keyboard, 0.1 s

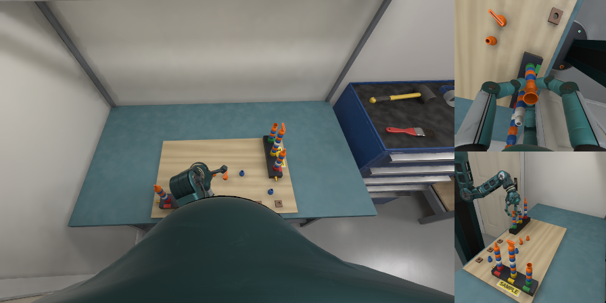R -97 710 252, 0 100 0, -18 0 -98, 18, tips 0 -16 151, 15 9 151, -15 9 151. Base. Camera 867, 0 86 51, 100 0 0

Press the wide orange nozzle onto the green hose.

> f6 z2
